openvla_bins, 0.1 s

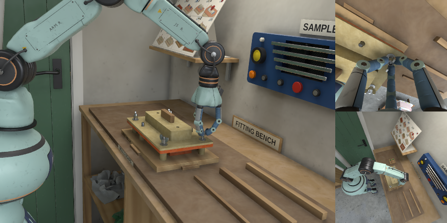R 116 63 1062, -6 96 29, 43 28 -86, 11, tips 0 -15 147, 12 6 146, -11 6 146. Base. Camera 475, 6 -96 -29

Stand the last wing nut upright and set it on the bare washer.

128 130 129 128 128 128 1 128 128 128 129 129 129 127 129 129 128 128 128
